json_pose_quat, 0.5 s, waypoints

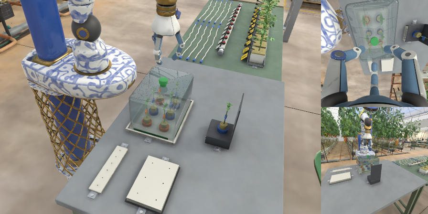R 406 -24 279, 0 0 -100, 86 -52 0, 51, tips 0 -33 147, 29 17 147, -29 17 147. Base. Camera 726 -745 719, -32 69 -65, 90 43 3
{"arm": {"position": [0.406, -0.024, 0.279], "rotation": [0.001, -0.871, -0.491, -0.001], "gripper": 0.051, "thumb": [0.000, -0.033, 0.147], "index": [0.029, 0.017, 0.147], "middle": [-0.029, 0.017, 0.147]}, "base": [0.000, 0.000, 0.000]}

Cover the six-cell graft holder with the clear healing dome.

{"done": true}
